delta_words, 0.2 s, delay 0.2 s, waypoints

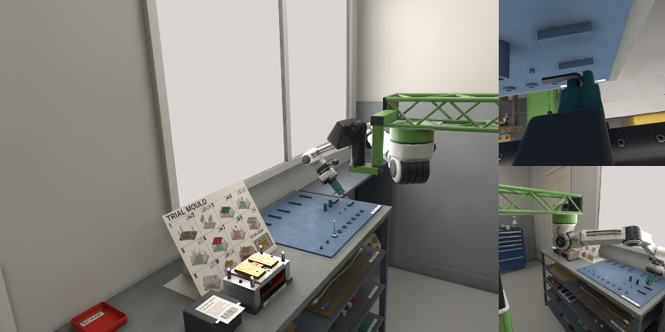R 413 653 1810, 54 76 -37, 56 0 83, 5. Base. Camera 717, -2 26 96, 100 6 0

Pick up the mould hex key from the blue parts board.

R left 10 up 23 near 5 tipaway 6 ccw 4 tipleft 11 close 4 B500500500
